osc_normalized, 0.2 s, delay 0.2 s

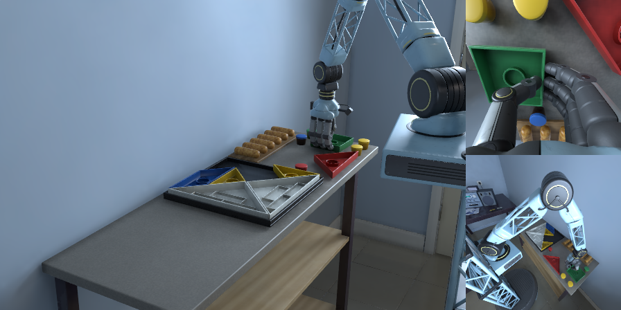R 471 -444 33, -1 -4 -100, 24 97 -4, 1, tips 0 -14 176, 30 11 179, 0 10 179, -30 11 178. Camera -6 1749 805, 34 -87 -35, -93 -36 0

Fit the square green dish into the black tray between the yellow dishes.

[0.001, -0.002, 0.114, 0.000, 0.000, 0.000, 1.00, 0.000, 0.111, -0.074, 0.000, -0.059, -0.031, 0.000, -0.058, -0.029, 0.000, -0.063, -0.029]
